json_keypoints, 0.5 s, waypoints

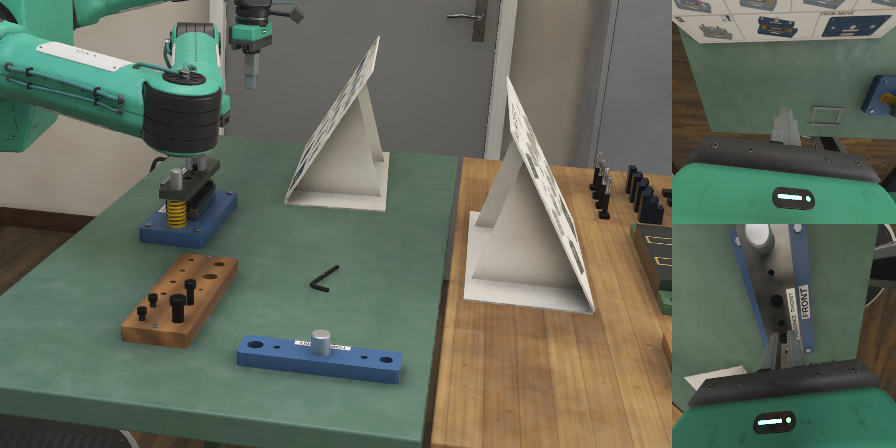R 405 -63 102, 1 0 -100, -99 17 -1, 10. L 481 264 182, 0 0 -100, -29 -96 0, 0. Base. Camera 589 -1694 582, 4 94 -34, 100 -2 5
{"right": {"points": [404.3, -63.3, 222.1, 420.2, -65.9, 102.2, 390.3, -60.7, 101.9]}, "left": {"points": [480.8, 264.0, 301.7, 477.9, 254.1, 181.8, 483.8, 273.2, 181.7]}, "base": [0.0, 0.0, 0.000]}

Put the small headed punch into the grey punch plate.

{"right": {"points": [404.6, -63.4, 222.4, 425.2, -67.0, 102.5, 385.4, -60.2, 102.3]}, "left": {"points": [481.2, 263.7, 301.5, 478.3, 253.9, 181.5, 484.2, 273.0, 181.5]}}
